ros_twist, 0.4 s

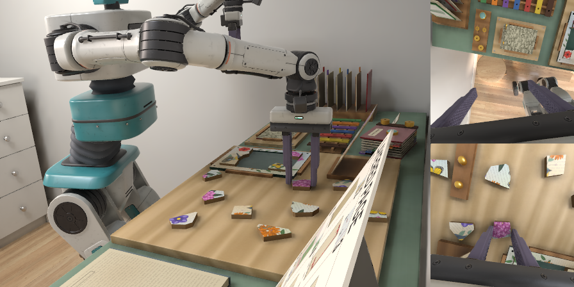R 562 -236 836, -1 0 -100, -98 22 1, 45. L 370 328 1054, 0 0 -100, 0 -100 0, 128. Base. Camera 518 -1116 1203, -16 94 -30, 99 15 -7

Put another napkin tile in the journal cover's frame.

right_twist: {linear: {x: -0.003, y: 0.015, z: 0.060}, angular: {x: 0.00, y: 0.00, z: 0.28}}
right_gripper: {position: 0.035}
left_twist: {linear: {x: 0.000, y: 0.000, z: 0.000}, angular: {x: 0.00, y: 0.00, z: 0.00}}
left_gripper: {position: 0.128}
cmd_vel: {linear: {x: 0.000, y: 0.000}, angular: {z: 0.000}}
